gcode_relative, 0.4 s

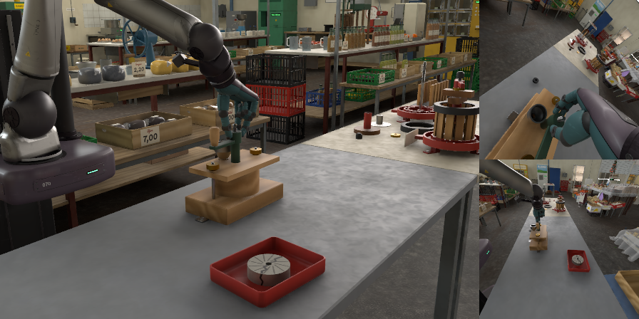R 424 303 183, 2 -2 -100, -4 100 -3, 21, tips 15 28 124, 24 63 125, 6 65 125, -10 43 56, -22 42 51. Base. Camera 1155 -554 446, -62 74 -28, 77 64 -1

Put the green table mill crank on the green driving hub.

G91 G1 X-0.3 Y0.4 Z13.4 A0.0 B0.0 C0.0 S26.1
M100 (thumb) -2.2 -30.6 10.0
M100 (index) 2.0 15.5 4.3
M100 (middle) 0.5 16.6 5.5
